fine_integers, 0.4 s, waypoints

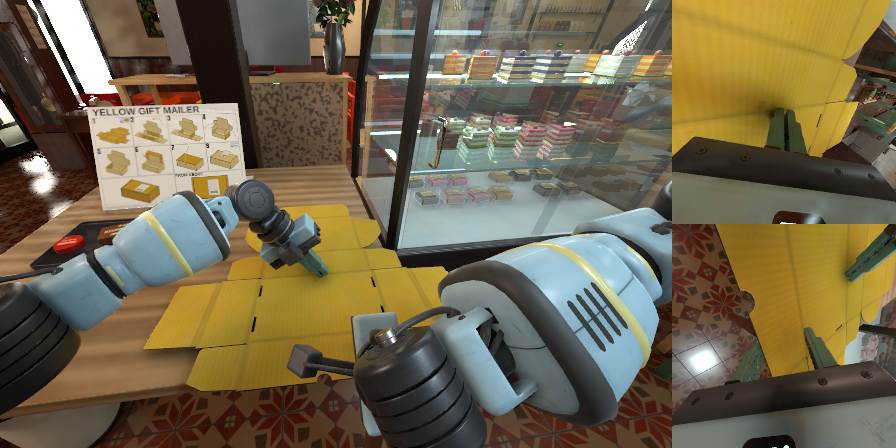R 447 -66 33, 59 3 -81, 81 2 59, 55. L 644 -10 19, 0 -57 -82, 0 -82 57, 3. Base. Camera 243 -7 407, 83 -7 -56, -9 -100 0
44717,-6569,3284,18386,18966,6298,5451,64409,-1016,1946,25328,12,-1,262,0,0,0

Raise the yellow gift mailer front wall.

48621,-6731,7021,19430,20819,6956,3557,64257,-1140,1453,25370,5,-94,654,6,-1,1
